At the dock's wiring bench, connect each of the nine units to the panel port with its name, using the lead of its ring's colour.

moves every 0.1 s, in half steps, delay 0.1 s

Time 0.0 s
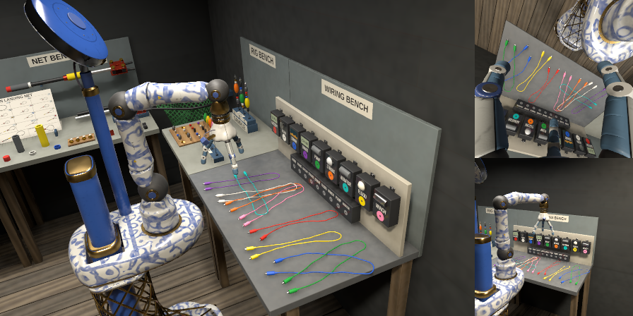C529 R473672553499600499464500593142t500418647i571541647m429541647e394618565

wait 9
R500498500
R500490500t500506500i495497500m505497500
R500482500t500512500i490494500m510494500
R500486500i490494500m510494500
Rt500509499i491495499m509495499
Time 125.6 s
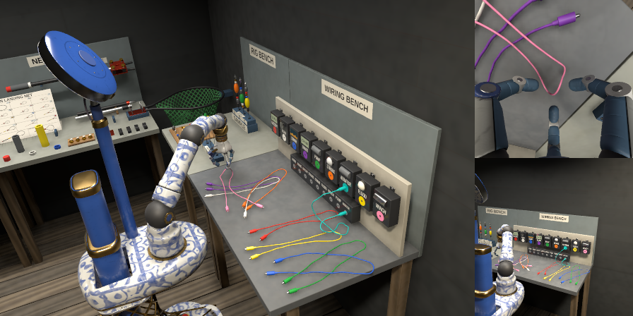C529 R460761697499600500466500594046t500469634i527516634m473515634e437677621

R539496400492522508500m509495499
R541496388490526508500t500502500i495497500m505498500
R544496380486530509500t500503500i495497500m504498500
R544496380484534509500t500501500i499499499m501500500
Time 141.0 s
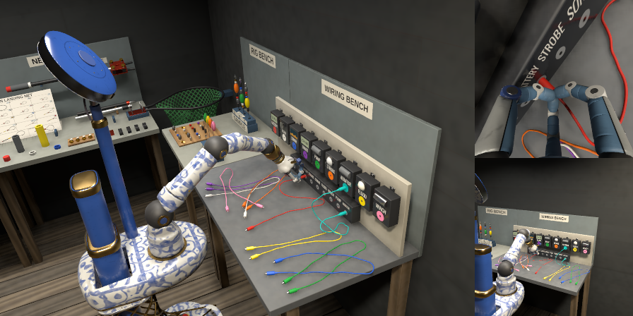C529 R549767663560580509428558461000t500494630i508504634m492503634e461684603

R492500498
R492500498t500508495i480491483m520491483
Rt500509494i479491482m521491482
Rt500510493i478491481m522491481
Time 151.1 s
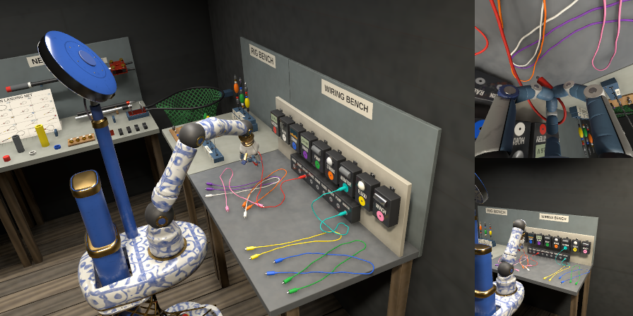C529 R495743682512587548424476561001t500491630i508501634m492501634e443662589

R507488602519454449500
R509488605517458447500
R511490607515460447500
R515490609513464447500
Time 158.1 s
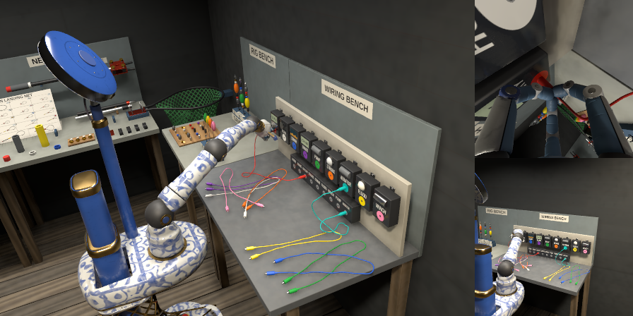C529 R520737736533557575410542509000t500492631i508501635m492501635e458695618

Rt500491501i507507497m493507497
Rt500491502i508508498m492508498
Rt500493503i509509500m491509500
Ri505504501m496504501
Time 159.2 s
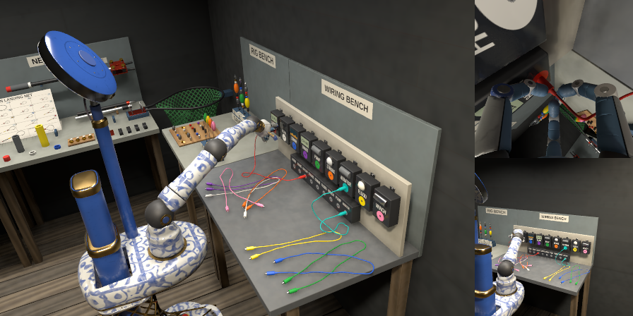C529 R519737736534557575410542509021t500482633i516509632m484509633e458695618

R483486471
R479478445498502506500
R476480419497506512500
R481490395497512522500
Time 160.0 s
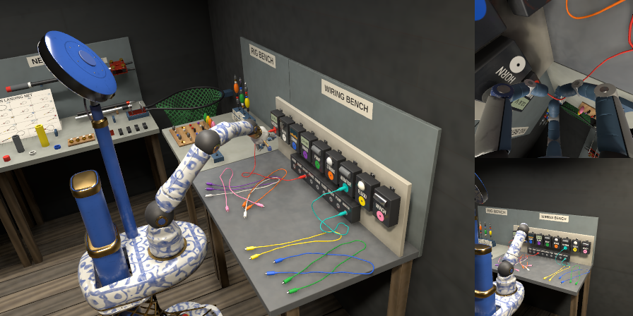C529 R513734701529567568404520522021t500482633i516509632m484509633e455672593

R502512374490526542500
R504512374488530541500
R504512378486532543500
R506512376486534543500
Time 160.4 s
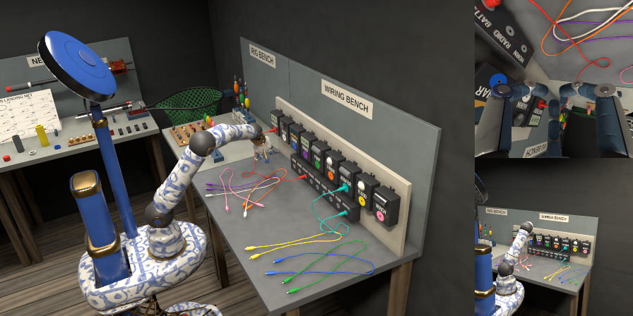C529 R513737674521578558409494541021t500482633i516509632m484509633e452666578

R506512376484536541500
R506512378482538541500
R508514380482540541500
R508514380480542539500
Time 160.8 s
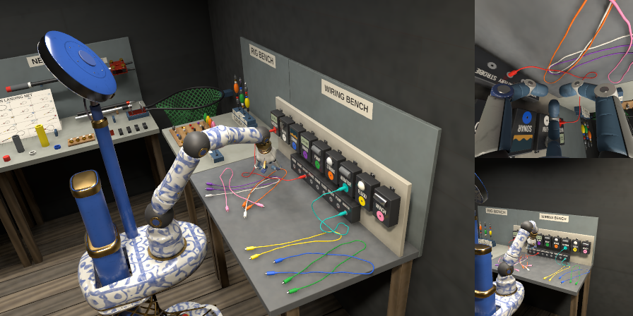C529 R514740647510589545429475566020t500482633i516509632m484509633e448662570

R508514380478544537500
R508514378476546535500
R510514378474546533500
R508514378472546531500
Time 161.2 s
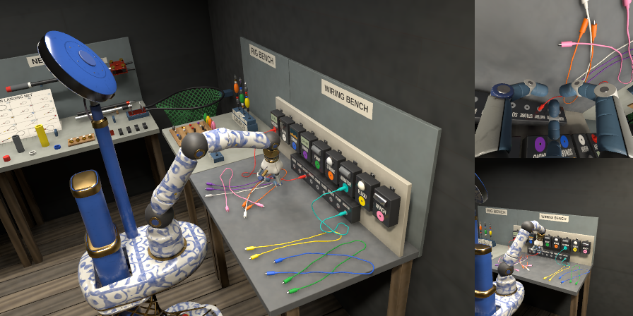C529 R515744618497596527467473591020t500482633i516509632m484509633e447662566

R508514382471546529500
R508516380469546527500
R510516380469546525500
R510516378467546520500
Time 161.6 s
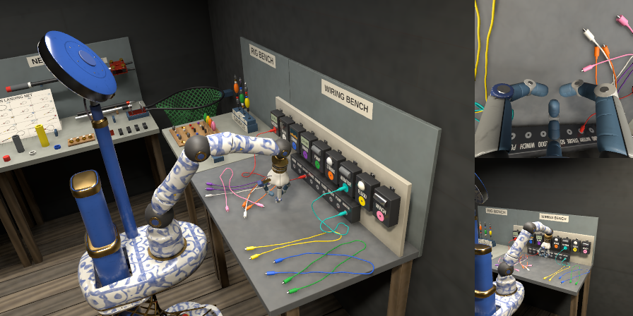C529 R516747592484598510504490599020t500482633i516509632m484509633e450664564

R510516378467546518500
R510516380467544516500
R510518378465542514500
R510520380463540512500
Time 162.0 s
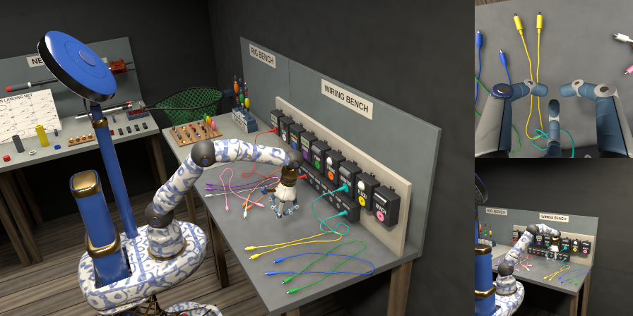C529 R518750569474597496532512594020t500482633i516509632m484509633e455668563

R510520378463540510500
R510522376466538508500
R510524376466534506500
R510526378468530504500
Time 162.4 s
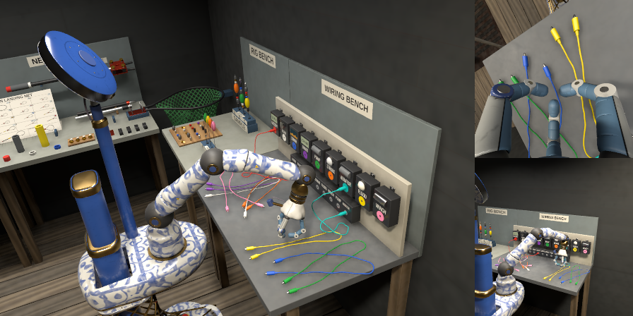C529 R519755539463591480557539572020t500482633i516509632m484509633e464677558

R508530380468528502500
R507540394472524501500
R508544418478518501500
R506540454486510499500
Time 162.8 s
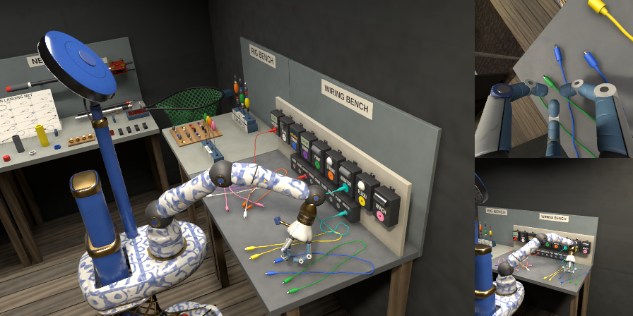C529 R521763517457585470568552552020t500482633i516509632m484509633e471688553

R503532482494504500500
R500516496
hold
hold
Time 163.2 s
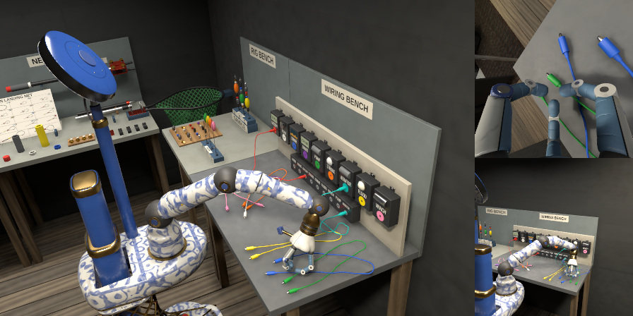C529 R521767514456585469569553549020t500482633i516509632m484509633e472691553

hold
R496506500
R492514496500502500500
R492524496500506500500
R494530496500506500500
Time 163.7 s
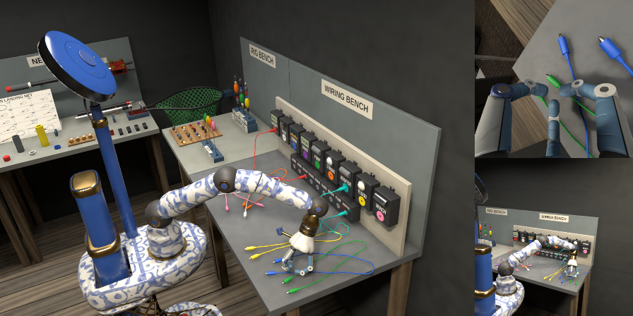C529 R520769514456585469569553549020t500482633i516509632m484509633e473691552

R496530498
R498524500
R500516500
R500510500
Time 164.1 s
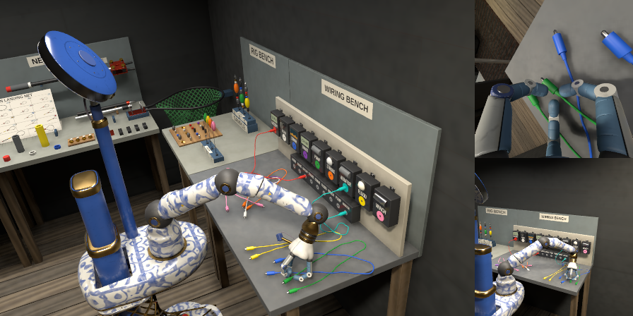C529 R519775513456584470570553547020t500482633i516509632m484509633e473693552

hold
hold
hold
hold
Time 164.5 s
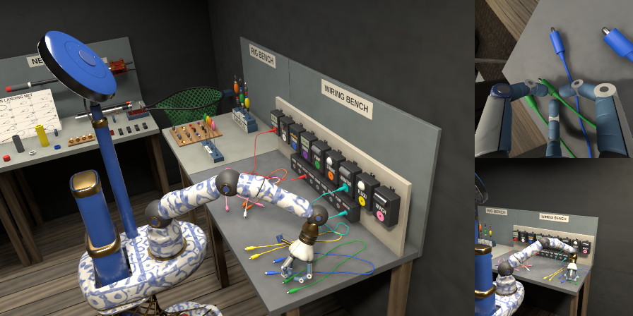C529 R519776513456585470570553547020t500482633i515509632m484509633e474693552

R498500496i500501501
R498500492
R500504494
R500508498
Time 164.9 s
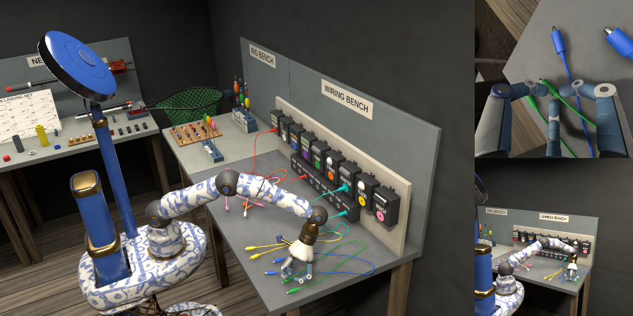C529 R519776512456585470570553547021t500482633i516509633m484509633e474693551

hold
hold
hold
R500502500t500501499
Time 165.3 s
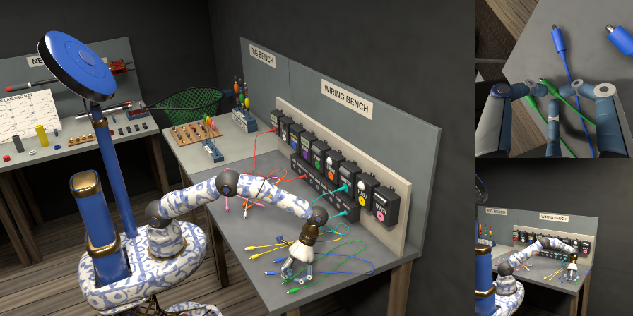C529 R519776513456585471570553547020t500482633i516508633m484509633e474693551

R500498500
R500498502
R500500504
R500504504
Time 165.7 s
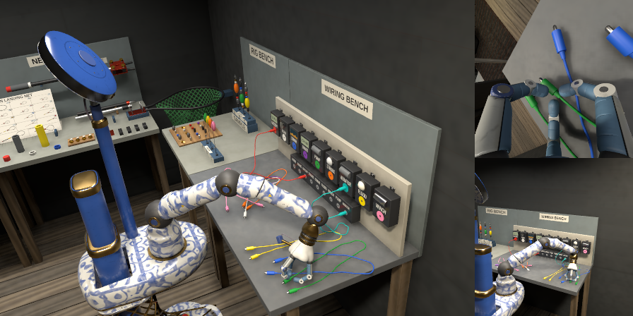C529 R519776513456585470570553547019t500482632i515508633m484509633e474693551

R500506502i501502501
hold
hold
Rt500502501i498500501m502499500
R500504502t500504500i496499500m504498500
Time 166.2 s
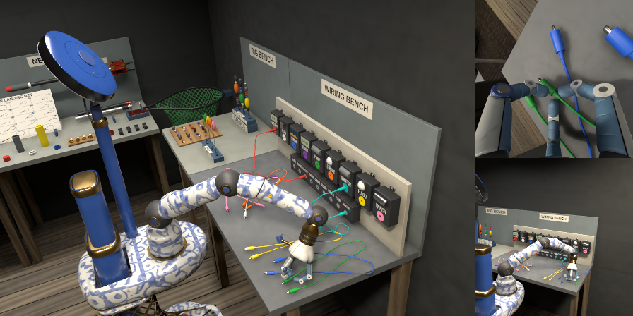C529 R519776513456585470570553547019t500482632i515508632m484508632e474693551

Rt500499500i496498500
Rt500499500i496498500m504498500
Ri496498500m504498500
Ri496499500m504498500
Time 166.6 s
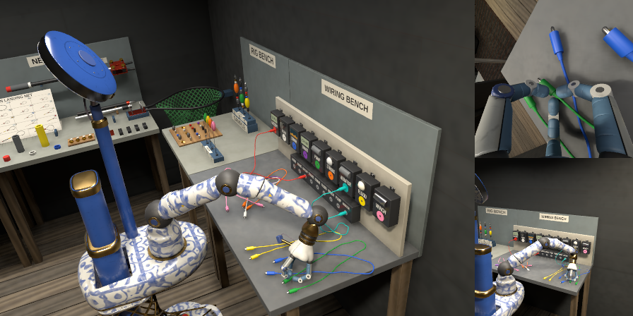C529 R519776513456585470570553547013t500483632i511506632m488507633e474693552

Ri496499500m504498500
Ri499501500m501500500
Rt500504498i495498496m505497496
Rt500505498i495498496
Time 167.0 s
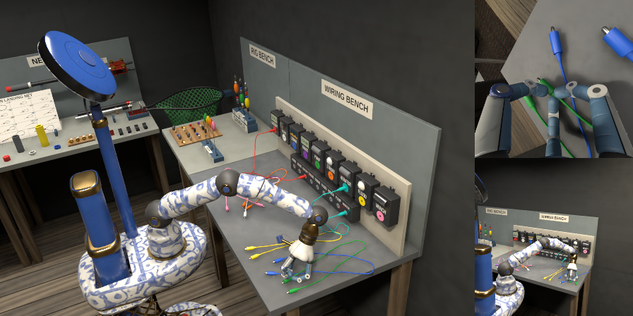C529 R519776514456585470570553547010t500482632i509504633m491505633e474693552

Ri495498497
hold
hold
R500490500
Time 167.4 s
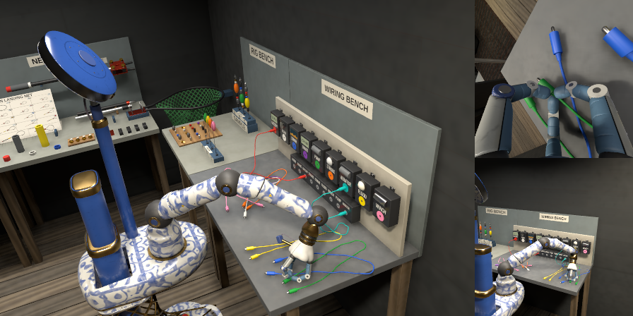C529 R519776513456585470570553547007t500486630i509504632m491504632e474693552

R502474502
R506452510506488498500t500501500i493498496m506498496
R513434523514472497500t500502500i493497496m507497496
R520430543520454495500i492497495m508497495
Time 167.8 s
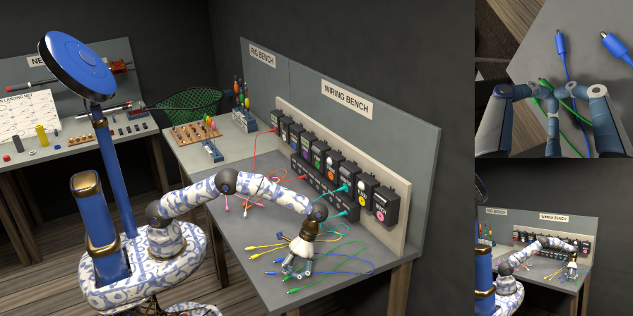C529 R520769515458586470567551553006t500486630i509503632m491504632e471688553

R527440559526438493500t500503499i491497494m509496494
R531456570526428493500t500504498i490496493m510496493
R531468570524424493500i489496493m511496493
R531478572518424491500t500503499i488496492m512496492
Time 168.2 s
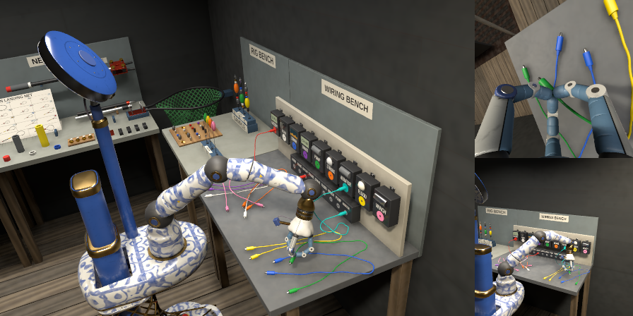C529 R527758528476593471536536586003t500490629i509502632m491502632e463677556

R529484569514422491500t500503500
R527486569510420490500t500503499i487496491m513495491
R527490567506418490500t500504499i486495490m514495490
R529492567503418488500t500504498i485495489m515495489
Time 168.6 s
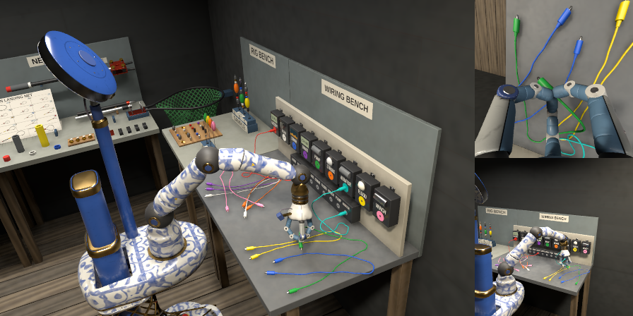C529 R534755543499596473482527595002t500491629i508502633m491502633e456669558

R529494567497420488500t500505497i484494488m516494488
R527496567491420488500t500506497i483494487m517494487
R527498567487420487500m517493487
R527500567483422487500i482493486m518493486
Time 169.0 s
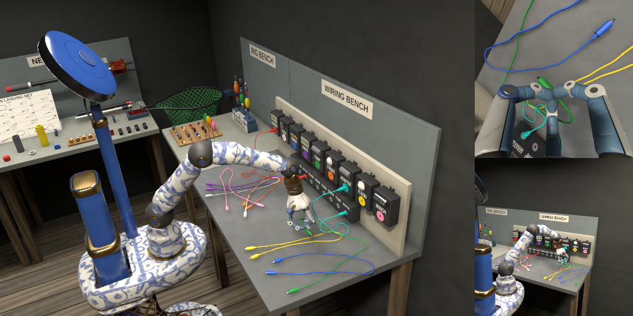C529 R541754558523594475434534567001t500491629i508501633m491502633e451665560

R527502567479424487500t500507496i481492485m519492485
R529504569475424485500t500508495i480492484m520492484
R531508570471426485500t500509494i479492482m520492482e501500516
R534514574465430484500m521492482e511506525
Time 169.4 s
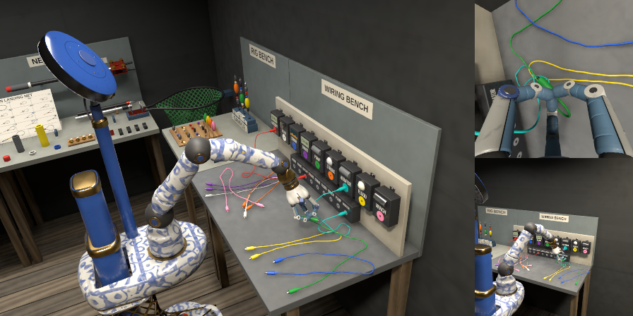C529 R548754573545587479413548514001t500491630i508501634m492501634e450664564

R538518574463434484500
R543526572461438484500t500509494
R545538564461446484500
R548542550471462487500
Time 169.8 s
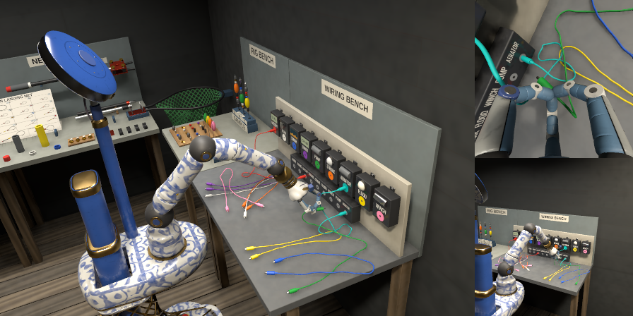C529 R557759588563576483426553459001t500492630i508501634m492501634e456669572

R544538534482478491500i479491482m521491482
R535528518492492496500
R526518509
R512506503500500498500
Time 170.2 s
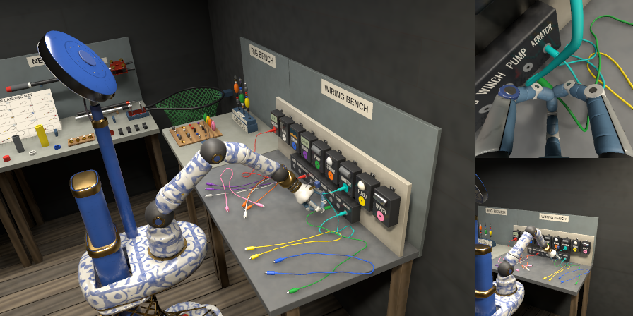C529 R565766596569571484435550442001t500492630i508501634m492501634e462675577

hold
R500498498i478491481
hold
hold
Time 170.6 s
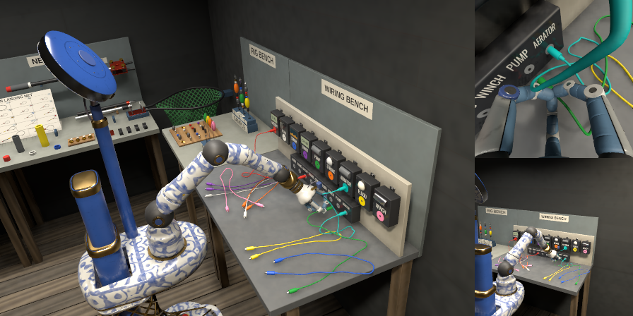C529 R566766596569570484436550442001t500491630i508501634m492501634e463676577

R500500500
Rt500510493
hold
hold
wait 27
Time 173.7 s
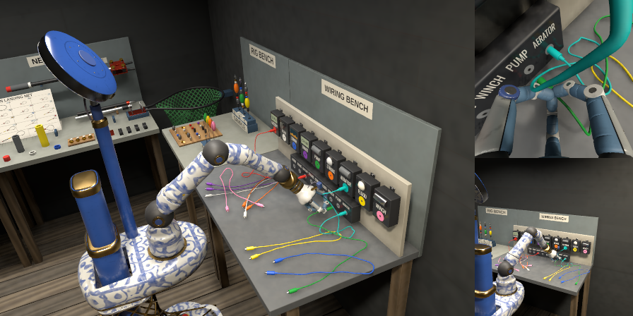C529 R566767596569570484436550442001t500492630i508501634m492501634e463676577

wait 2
R492500496
R480498493
R465498486
R449498479502504500500
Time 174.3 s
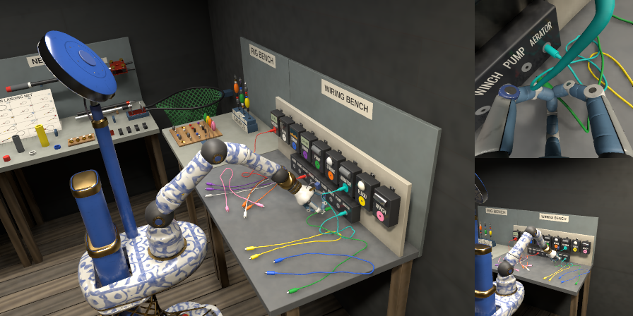C529 R562767594569570484436551442001t500492630i508501634m492501634e460673577

R435494477514520503500
R427490478526538505500
R427488478534552506500
R429488481536558506500
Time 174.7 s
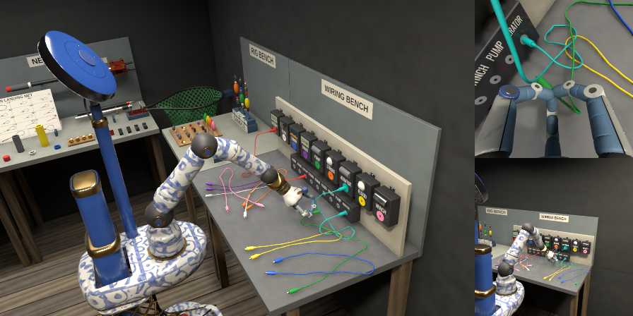C529 R547765589564574480424557469001t500492630i508501634m492501634e451665576

R429490485534562506500e469478488
R429494487532564504500
R428504489530566503500
R432512495528564501500
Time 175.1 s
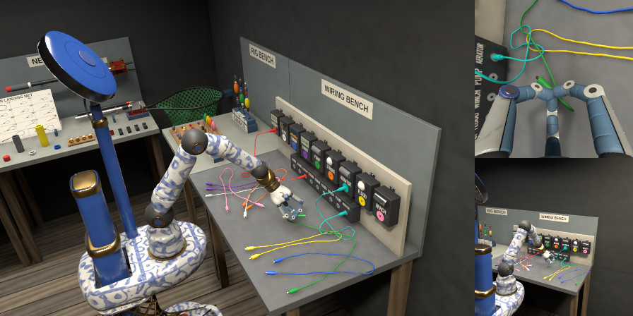C529 R532764586551581472420557519001t500492630i508501634m492501634e444661574

R440526501522556501500
R451538510516546501500
R465540514510528500500
R475534515504512500500
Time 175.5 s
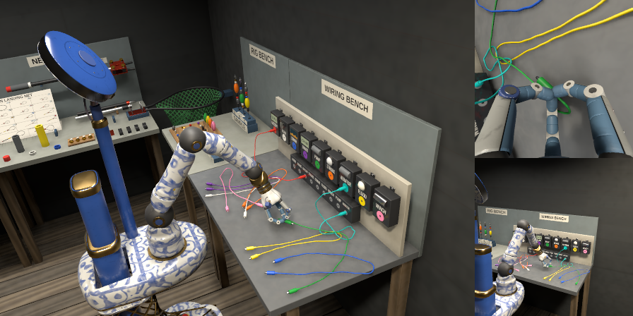C529 R521770587542585467432553550001t500492630i508501634m492501634e444660577

R481524511
R490514510
hold
hold
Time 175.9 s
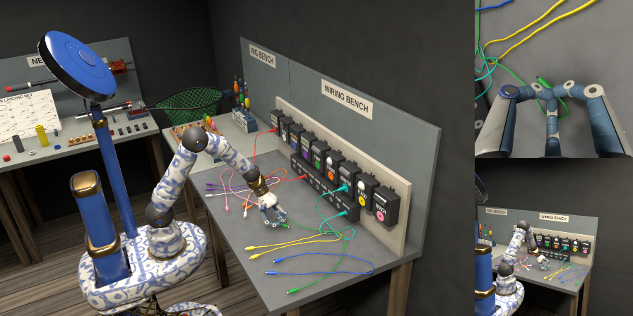C529 R518774589541585467433553552001t500492630i508501634m492501634e445662579

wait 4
Rt500508494i481492483m519492483
Rt500501498i491498491m509498491
Rt500493502i503505497m497505497
Rt500491503i507508499m493508499
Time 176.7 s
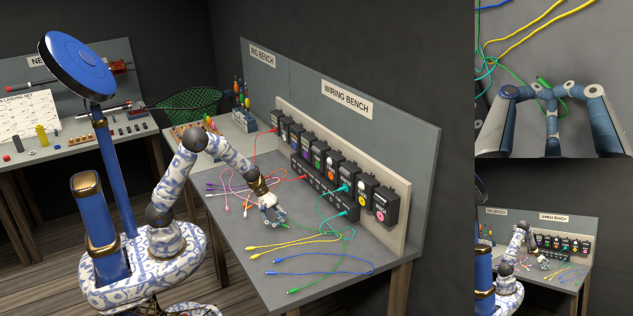C529 R518774589541585467433553552002t500491629i509502633m491502633e445662579

Rt500491503i508509499m492509499
Rm493506501
Ri503502500m497502500
hold
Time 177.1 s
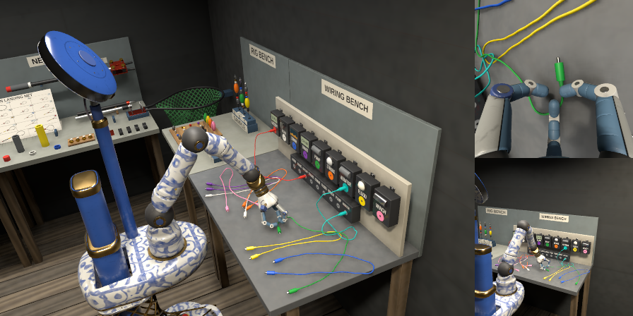C529 R518774589541585467433553552021t500482632i516510632m484510632e445662579

hold
hold
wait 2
R500496500
R500488500
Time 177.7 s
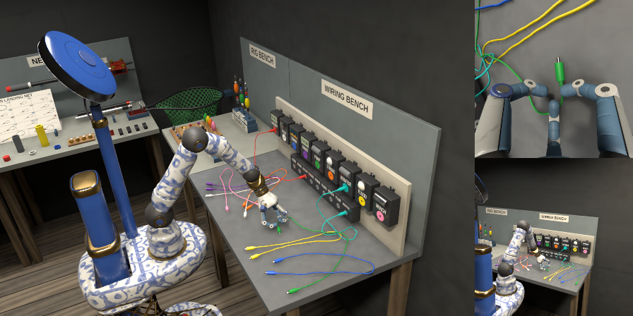C529 R518774589541585467433553552021t500482632i516509632m484510632e445662579

R500474500
R500458500
R498458500
R500468500
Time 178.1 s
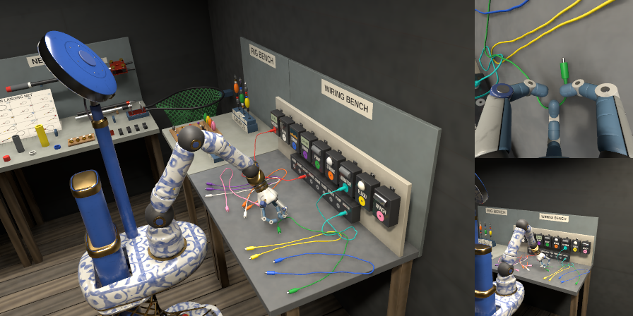C529 R518767589541585467433553552021t500482632i516509632m484510632e441659578

R500480500
R500492500
hold
hold
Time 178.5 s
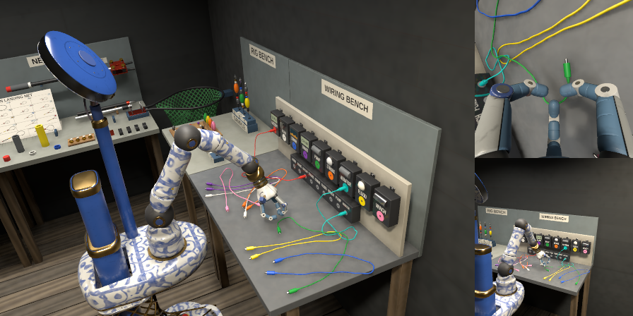C529 R518764589541585467433553552021t500482632i516509632m484510632e440658577

R500500498502508500500
R498500498504520502500
R496502498504536504500
R494502498504552504500
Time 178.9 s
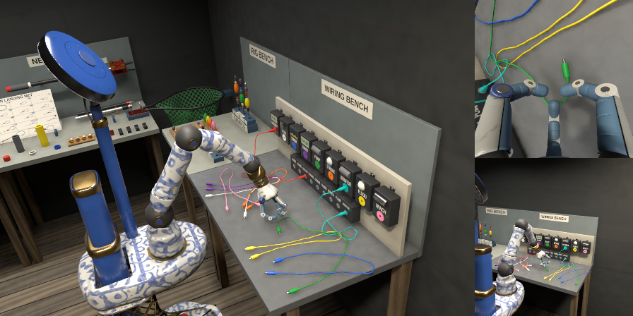C529 R517764589535586463441551563021t500482632i516509632m484510632e442659578

R494504498502566504500
R494504496500574502500
R494504496496570500500
R494506498492558498500
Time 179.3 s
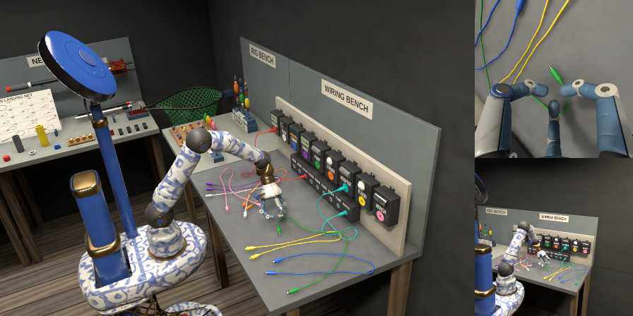C529 R515765588512586451479550584021t500482632i516509632m484510632e450666583

R494508496494538500500
R494510496496518500500
R494506496498506500500
hold
